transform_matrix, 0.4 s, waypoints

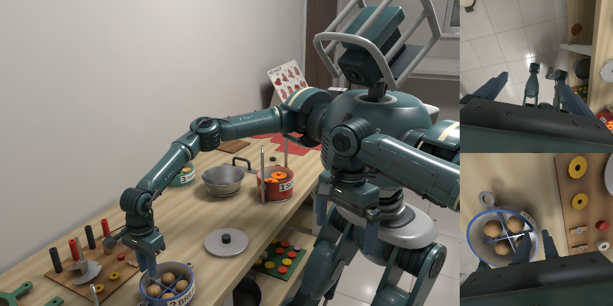R 610 -223 857, 0 -1 -100, 36 -93 1, 24. L 314 161 1061, 0 0 -100, 0 -100 0, 110. Base. Camera 835 570 1526, -49 -77 -40, -83 55 -5
right matrix: 0.933 0.361 0.003 0.610 0.361 -0.933 -0.007 -0.223 0.000 0.007 -1.000 0.857; gripper: 0.024
left matrix: 1.000 0.001 0.000 0.314 0.001 -1.000 -0.001 0.161 0.000 0.001 -1.000 1.061; gripper: 0.110
base: 0.000 0.000 0.000

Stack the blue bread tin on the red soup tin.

right matrix: 0.932 0.362 0.004 0.609 0.362 -0.932 -0.007 -0.222 0.001 0.008 -1.000 0.841
